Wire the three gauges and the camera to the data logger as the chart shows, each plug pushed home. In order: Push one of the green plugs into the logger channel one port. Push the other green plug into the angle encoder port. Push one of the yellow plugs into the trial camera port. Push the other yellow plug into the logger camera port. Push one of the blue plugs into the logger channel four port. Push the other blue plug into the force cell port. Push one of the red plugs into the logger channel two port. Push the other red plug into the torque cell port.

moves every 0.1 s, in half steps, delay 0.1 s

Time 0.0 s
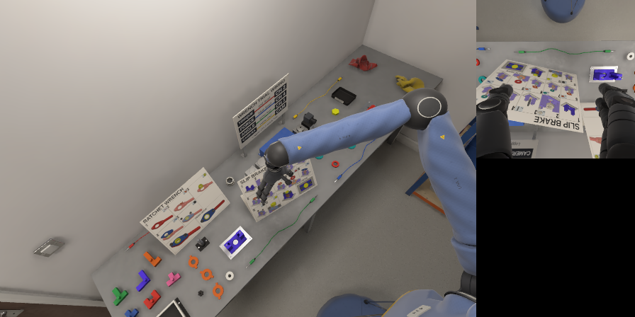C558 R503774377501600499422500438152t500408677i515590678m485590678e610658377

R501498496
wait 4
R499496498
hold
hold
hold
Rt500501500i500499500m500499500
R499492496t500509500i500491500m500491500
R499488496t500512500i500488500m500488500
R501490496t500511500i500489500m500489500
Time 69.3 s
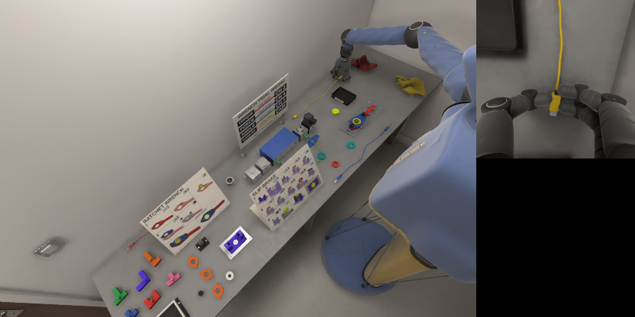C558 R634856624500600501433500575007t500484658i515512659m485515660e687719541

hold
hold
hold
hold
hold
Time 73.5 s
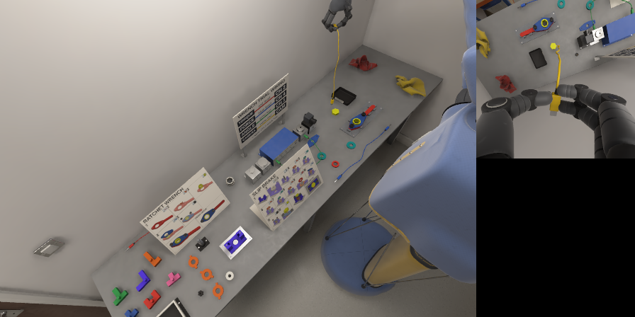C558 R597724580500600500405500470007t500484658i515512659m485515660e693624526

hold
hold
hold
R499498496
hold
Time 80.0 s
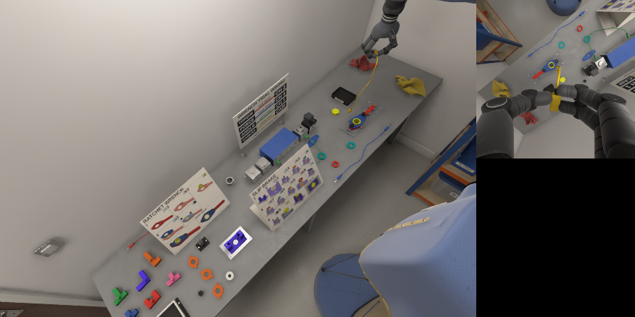C558 R633725519500600500400500494007t500484658i515512659m485515660e712624442

hold
hold
hold
hold
hold
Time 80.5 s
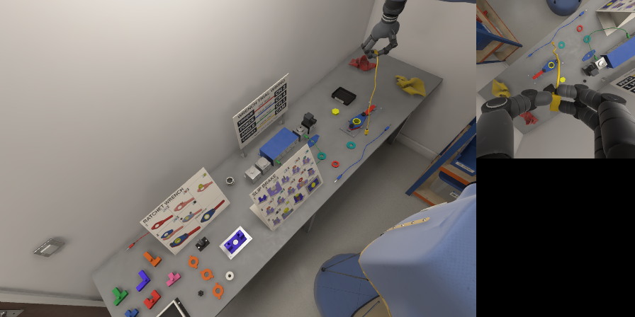C558 R633725519500600500400500494007t500484658i515512659m485515660e712624442

hold
hold
hold
hold
hold
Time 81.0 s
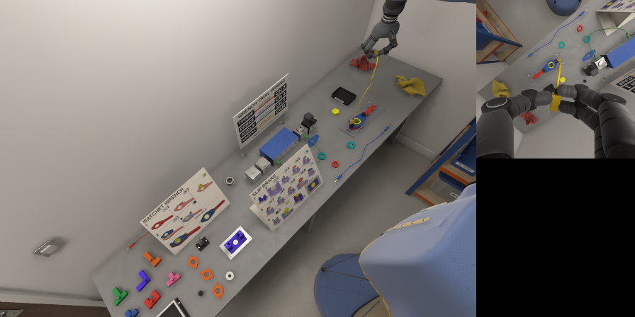C558 R633725519500600500400500494007t500484658i515512659m485515660e712624442

hold
hold
hold
hold
hold
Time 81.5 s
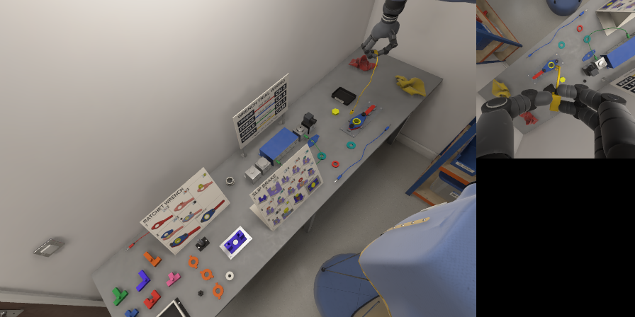C558 R633725519500600500400500494007t500484658i515512659m485515660e712624442

hold
hold
hold
hold
hold
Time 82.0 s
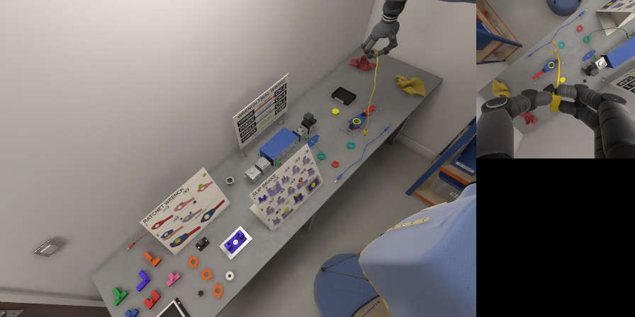C558 R633725519500600500400500494007t500484658i515512659m485515660e712624442

hold
hold
hold
hold
hold
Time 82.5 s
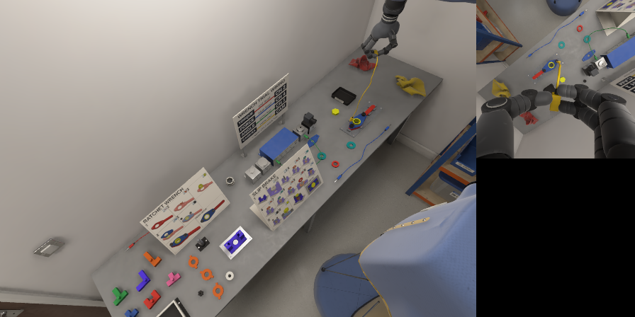C558 R633725519500600500400500494007t500484658i515512659m485515660e712624442

hold
hold
hold
hold
hold
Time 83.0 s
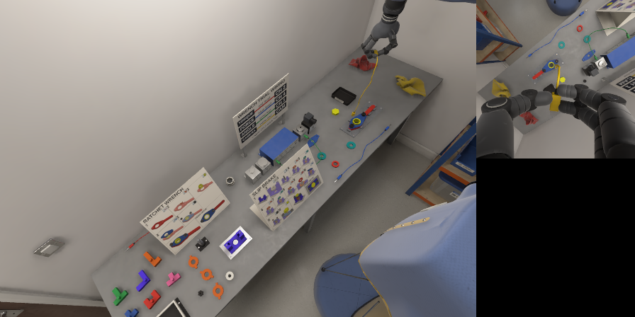C558 R633725519500600500400500494007t500484658i515512659m485515660e712624442

hold
hold
hold
hold
hold
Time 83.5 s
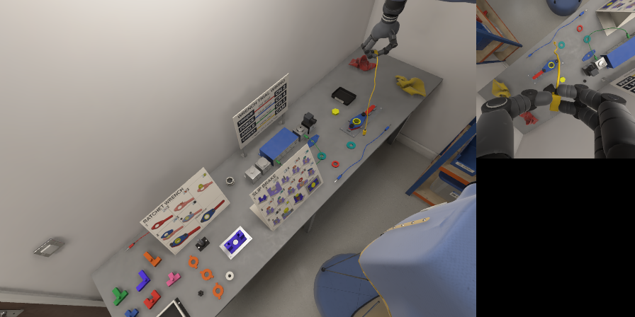C558 R633725519500600500400500494007t500484658i515512659m485515660e712624442

hold
hold
hold
hold
hold
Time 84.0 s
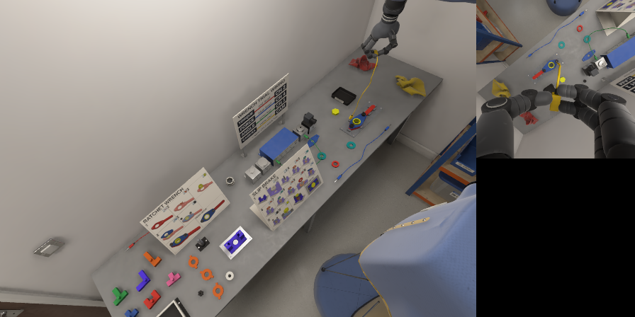C558 R633725519500600500400500494007t500484658i515512659m485515660e712624442

hold
hold
hold
hold
hold
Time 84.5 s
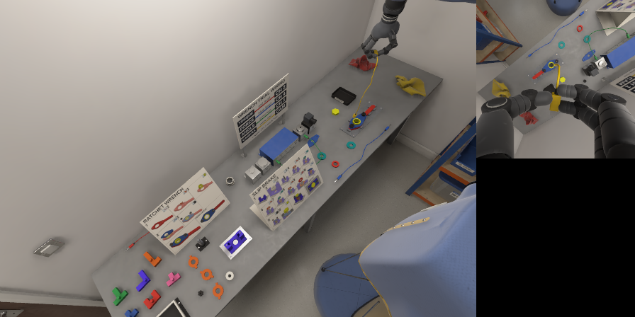C558 R633725519500600500400500494007t500484658i515512659m485515660e712624442

hold
hold
hold
hold
hold
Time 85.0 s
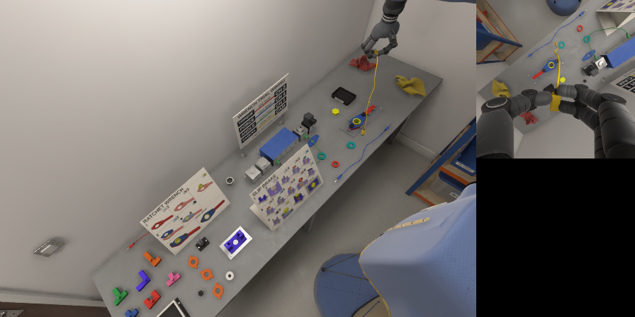C558 R633725519500600500400500494007t500484658i515512659m485515660e712624442

hold
hold
hold
hold
hold
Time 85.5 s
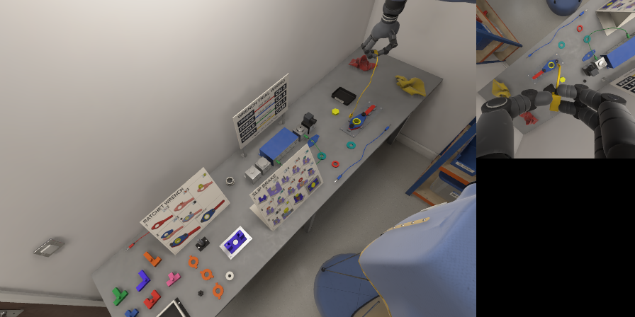C558 R633725519500600500400500494007t500484658i515512659m485515660e712624442

hold
hold
hold
hold
hold
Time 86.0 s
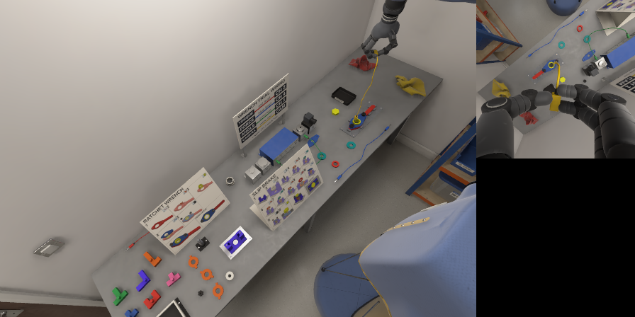C558 R633725519500600500400500494007t500484658i515512659m485515660e712624442

hold
hold
hold
hold
hold
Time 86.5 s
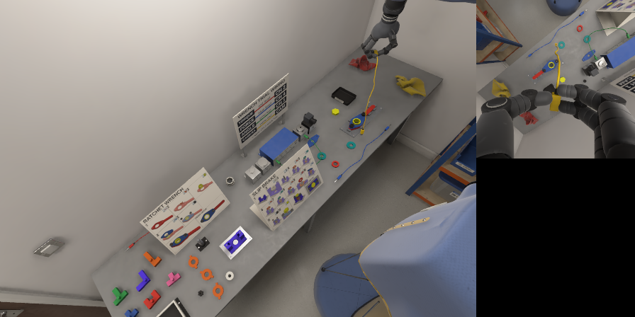C558 R633725519500600500400500494007t500484658i515512659m485515660e712624442

hold
hold
hold
hold
hold
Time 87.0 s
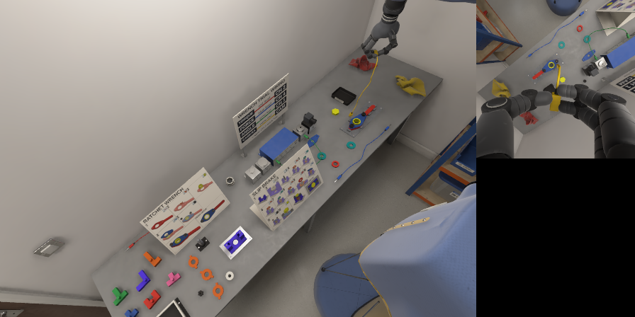C558 R633725519500600500400500494007t500484658i515512659m485515660e712624442

hold
hold
hold
hold
hold
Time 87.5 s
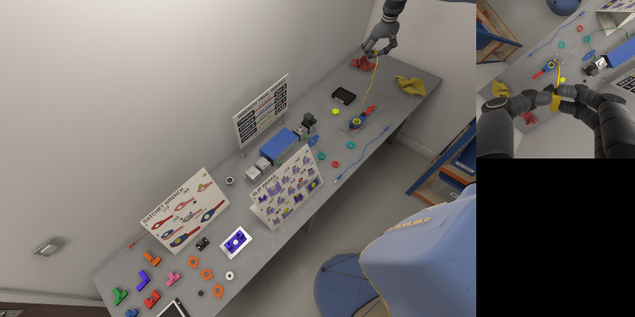C558 R633725519500600500400500494007t500484658i515512659m485515660e712624442

hold
hold
hold
hold
hold
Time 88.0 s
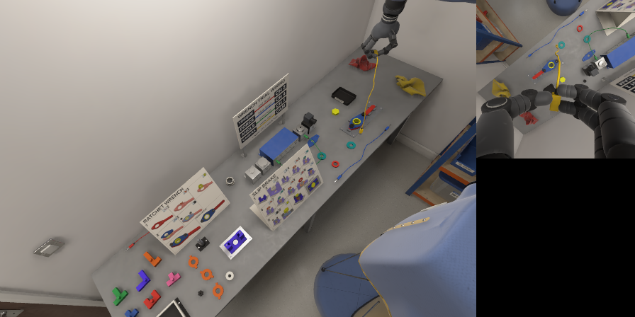C558 R633725519500600500400500494007t500484658i515512659m485515660e712624442

hold
hold
hold
hold
hold
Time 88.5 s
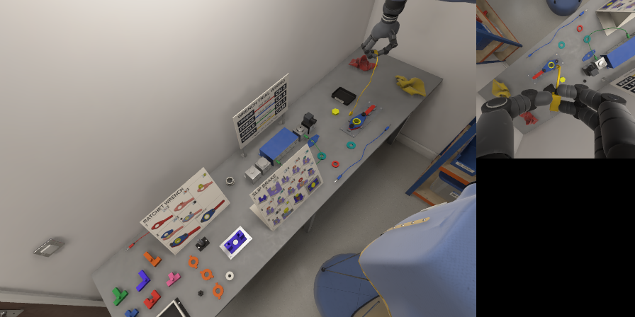C558 R633725519500600500400500494007t500484658i515512659m485515660e712624442

hold
hold
hold
hold
hold
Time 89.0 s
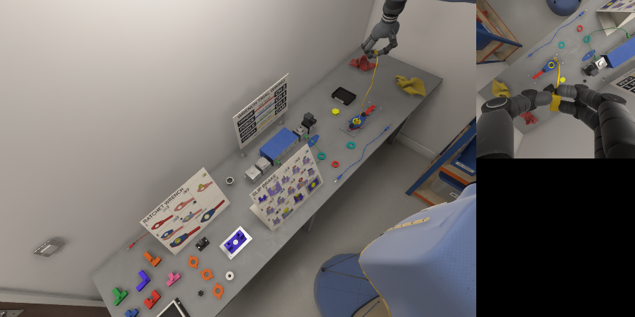C558 R633725519500600500400500494007t500484658i515512659m485515660e712624442

hold
hold
hold
hold
hold
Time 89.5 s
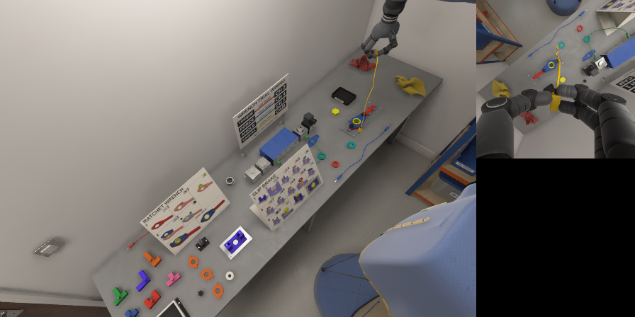C558 R633725519500600500400500494007t500484658i515512659m485515660e712624442

hold
hold
hold
hold
hold
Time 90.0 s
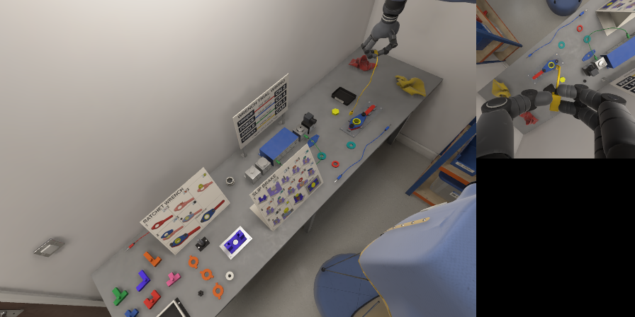C558 R633725519500600500400500494007t500484658i515512659m485515660e712624442

hold
hold
R507496487500490500500
R516498479500478500500
R519498472500470500500
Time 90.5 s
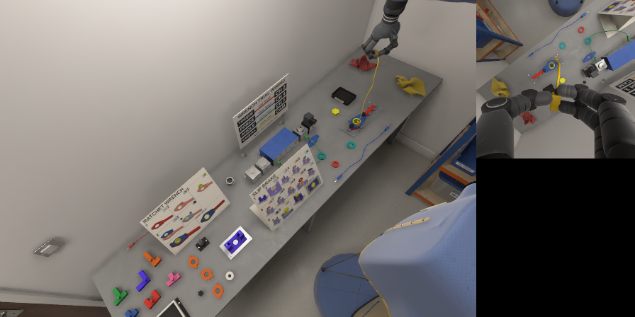C558 R634725518500600500401500489007t500484658i515512659m485515660e713624442

R519500466500466500500
R518500468500462500500
R517500473500460500500e517496490
R517500490500458498500
R518498509500454498500
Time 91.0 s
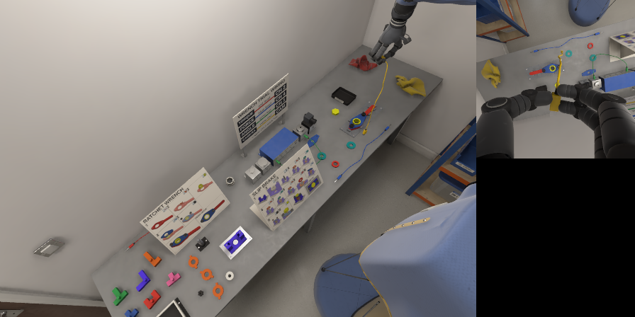C558 R640726511500600501413500451007t500484658i515512659m485515660e721623437

R525502525498452500500
R532502535498452500500
R539502533500452498500e498498500
R542500521502452499500e505496495
R546498499502454500500e521500491
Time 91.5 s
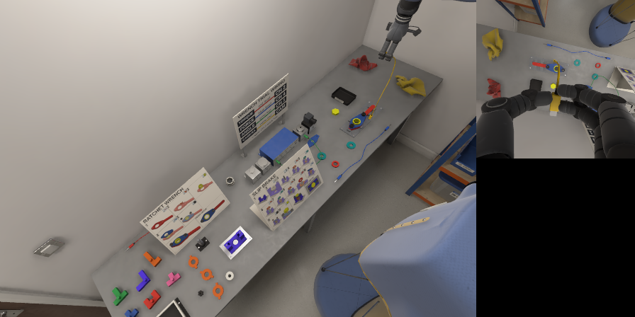C558 R650727520500600500444500417007t500484658i515512659m485515660e722622437

R544498480500454500500
R540500465502456499500
R532500456502458499500
R526500455500462498500e540516487
R520500462499466498500e535520492
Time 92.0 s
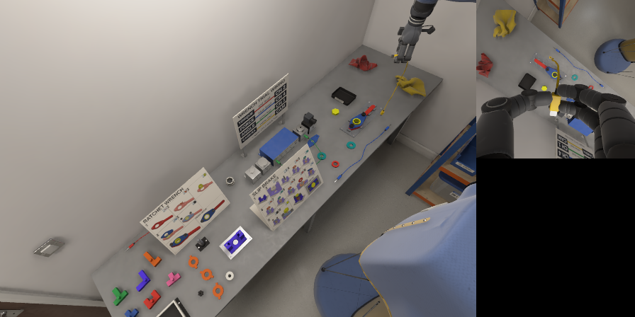C558 R659728512500600501479501402007t500484658i515512658m485515660e732622432

R515500473498470500500
R513498483498476500500
R506498491500486500500
hold
R499496496
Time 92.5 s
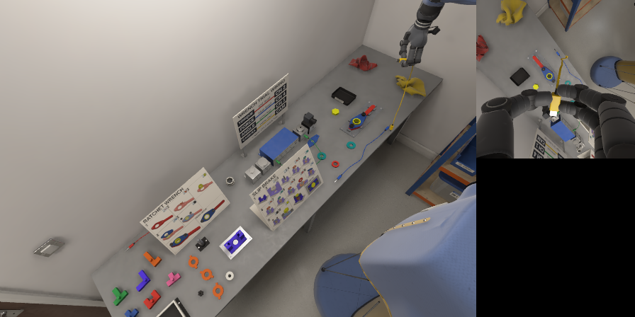C558 R663728508499600500501500400007t500484658i515512659m485515660e739624429

hold
hold
hold
hold
hold
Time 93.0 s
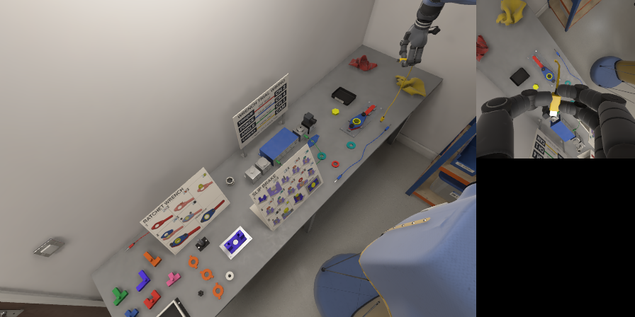C558 R663728508499600500501500400007t500484658i515512658m485515660e739624429

hold
hold
hold
hold
hold
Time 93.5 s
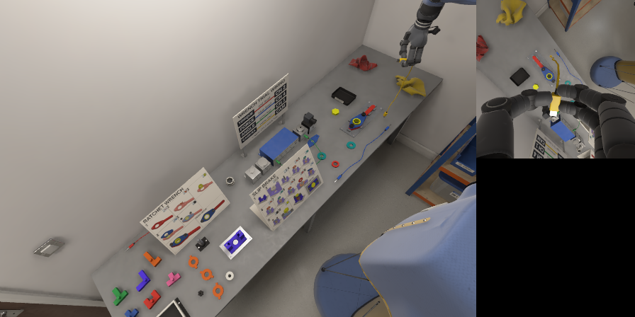C558 R663728508499600500501500400007t500484658i515511658m485515660e739624429

hold
hold
hold
hold
hold
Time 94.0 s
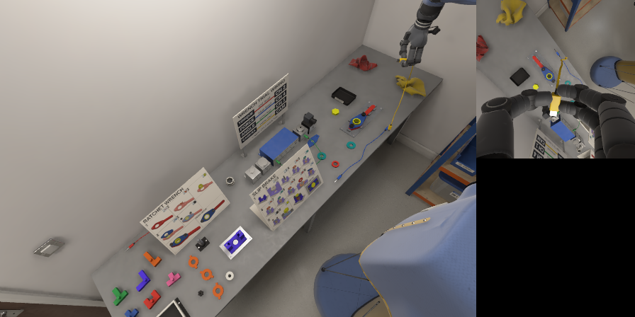C558 R663728508499600500501500400007t500484658i515511658m485515660e739624429

hold
hold
hold
hold
hold
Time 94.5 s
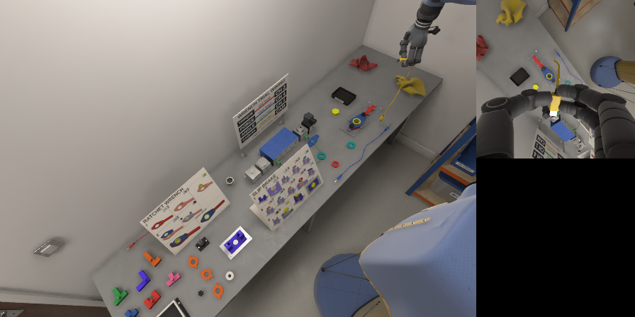C558 R663728508499600500501500400007t500484658i515511658m485515660e739624429

hold
hold
hold
hold
hold
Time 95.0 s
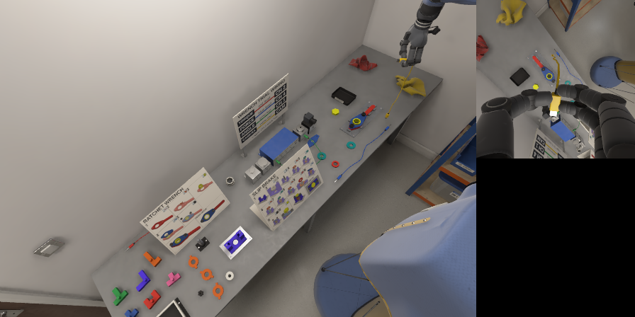C558 R663728508499600500501500400007t500484658i515511658m485515660e739624429

hold
hold
hold
hold
hold
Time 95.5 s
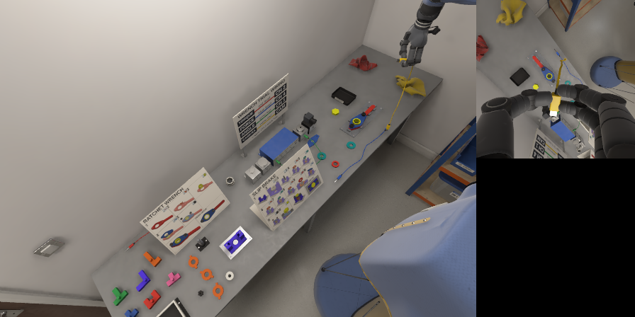C558 R663728508499600500501500400007t500484658i515511658m485515660e739624429

hold
hold
hold
hold
hold
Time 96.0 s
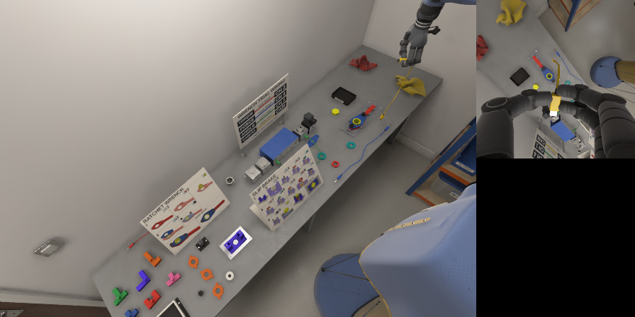C558 R663728508499600500501500400007t500484658i515511658m485515660e739624429

hold
hold
hold
hold
hold
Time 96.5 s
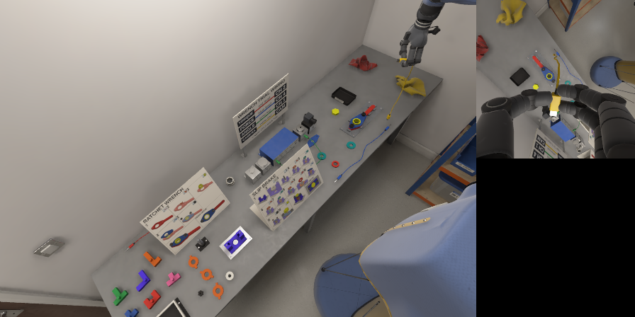C558 R663728508499600500501500400007t500484658i515511658m485515660e739624429

hold
hold
hold
hold
hold
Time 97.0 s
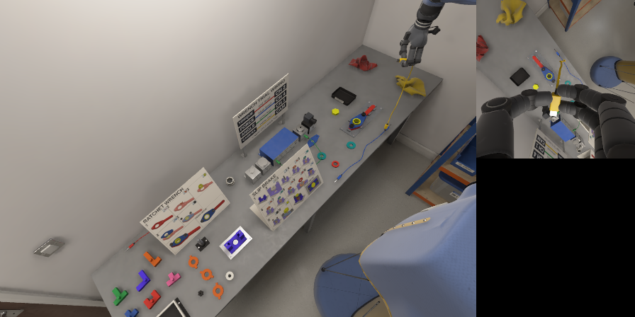C558 R663728508499600500501500400007t500484658i515511658m485515660e739624429

hold
hold
hold
hold
hold
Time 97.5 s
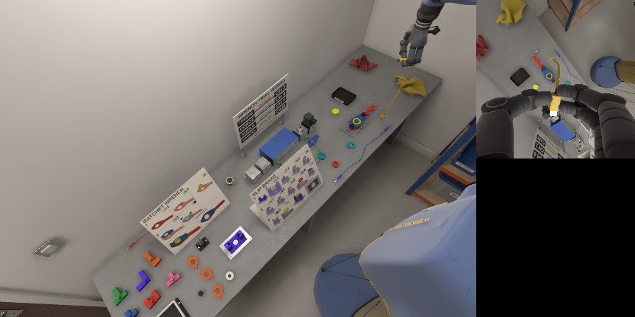C558 R663728508499600500501500400007t500484658i515511658m485515660e739624429

hold
hold
hold
hold
hold
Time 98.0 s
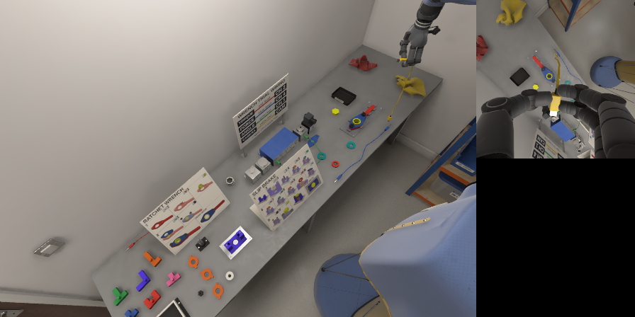C558 R663728508499600500501500400007t500484658i515511658m485515660e739624429

hold
hold
hold
hold
hold
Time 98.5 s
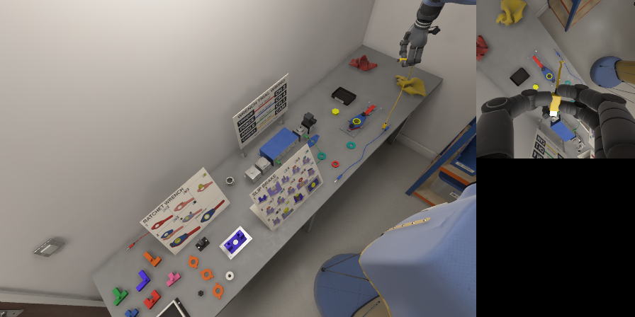C558 R663728508499600500501500400007t500484658i515511658m485515660e739624429

hold
hold
hold
hold
hold
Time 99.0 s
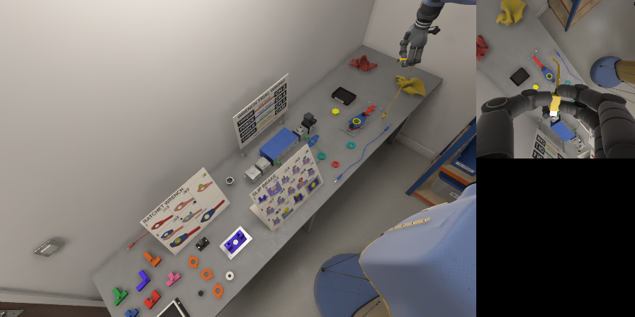C558 R663728508499600500501500400007t500484658i515511658m485515660e739624429

hold
hold
hold
hold
hold
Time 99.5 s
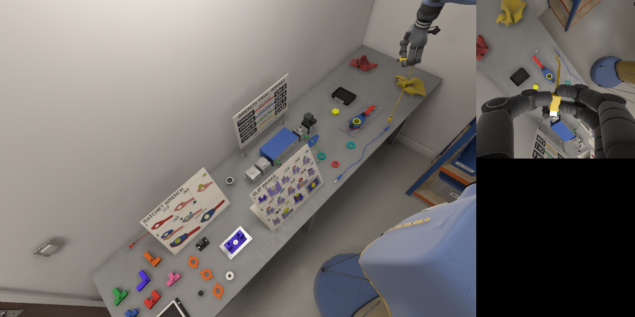C558 R663728508499600500501500400007t500484658i515511658m485515660e739624429

hold
hold
hold
hold
hold
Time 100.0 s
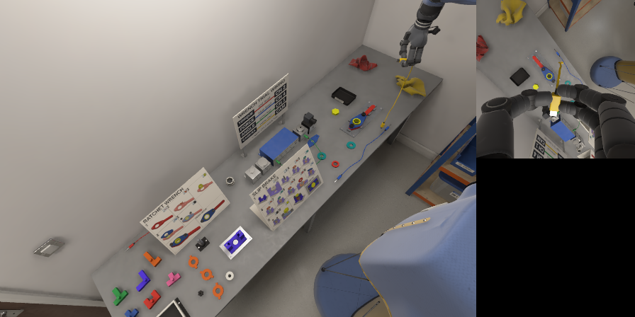C558 R663728508499600500501500400007t500484658i515511658m485515660e739624429

hold
hold
hold
hold
hold
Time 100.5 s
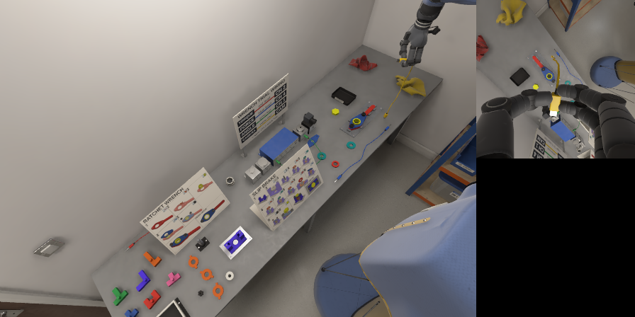C558 R663728508499600500501500400007t500484658i515511658m485515660e739624429

hold
hold
hold
hold
hold
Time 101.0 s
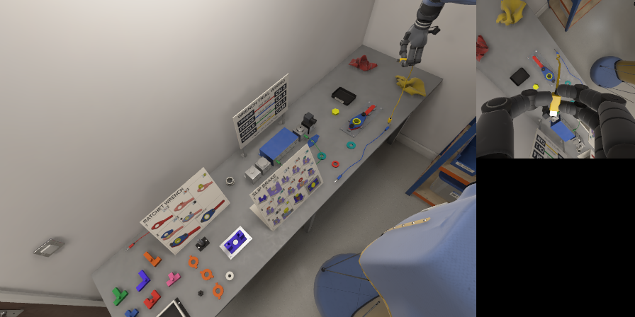C558 R663728508499600500501500400007t500484658i515511658m485515660e739624429

hold
hold
hold
hold
hold
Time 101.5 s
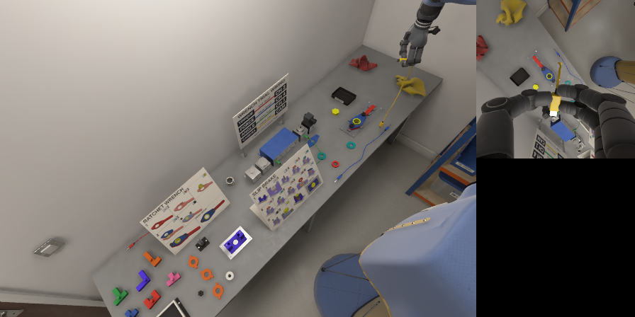C558 R663728508499600500501500400007t500484658i515511658m485515660e739624429

hold
hold
hold
hold
hold
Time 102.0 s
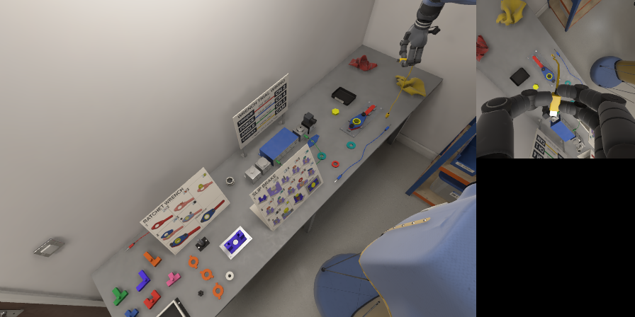C558 R663728508499600500501500400007t500484658i515511658m485515660e739624429

hold
hold
hold
hold
hold
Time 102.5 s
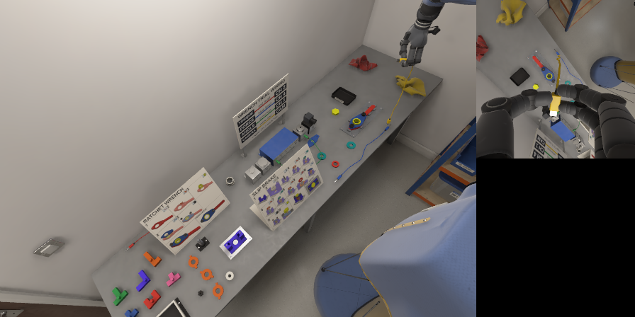C558 R663728508499600500501500400007t500484658i515511658m485515660e739624429

hold
hold
hold
hold
hold
